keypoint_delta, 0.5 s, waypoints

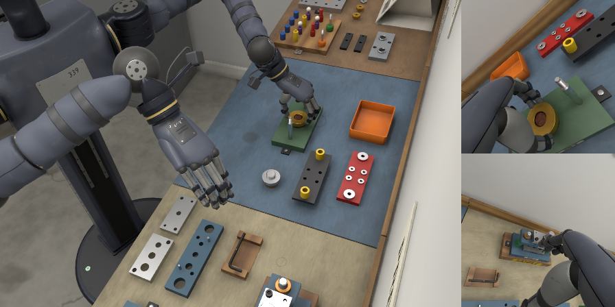R -107 602 487, 0 100 0, 68 0 -73, 96, tips 15 -12 123, 21 106 124, 4 106 125, -13 107 122, -28 104 102. L 105 869 900, 2 100 -1, -91 2 41, 48, tips 15 -15 125, 24 -77 125, 6 -78 125, -10 -40 59, -21 -40 53. Camera 915, -7 74 66, 100 10 0

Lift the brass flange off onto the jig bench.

R500500500 L496475504513501495486501507t502470493i498515497m500515496r500499498l500499497
